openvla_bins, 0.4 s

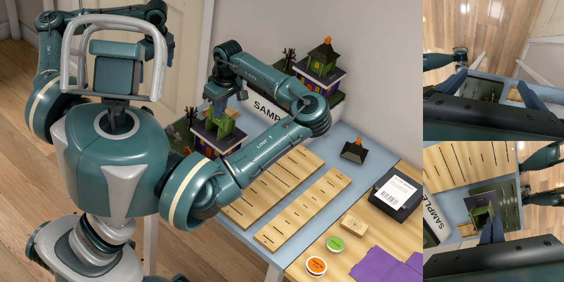R 22 -77 1667, -10 70 71, -69 46 -55, 2. L -175 -218 1828, -9 70 71, 69 -47 55, 110. Base. Camera 1320, 9 -70 -71

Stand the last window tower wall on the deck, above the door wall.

123 119 139 128 128 128 0 128 128 128 128 128 128 255 128 128 128
